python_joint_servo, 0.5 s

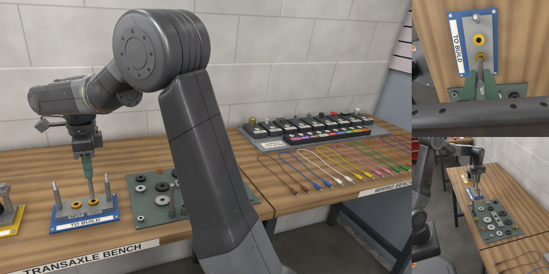R joints -34 36 70 0 73 -55, 550 251 126, 0 1 -100, 100 -3 0, 11. Torso joints 429. Base. Camera -138 215 564, 82 -36 -45, -38 -92 6
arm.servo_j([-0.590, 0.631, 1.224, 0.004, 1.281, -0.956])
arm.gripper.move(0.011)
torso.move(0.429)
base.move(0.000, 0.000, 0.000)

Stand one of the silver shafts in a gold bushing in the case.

arm.servo_j([-0.588, 0.641, 1.240, 0.004, 1.257, -0.958])
arm.gripper.move(0.000)
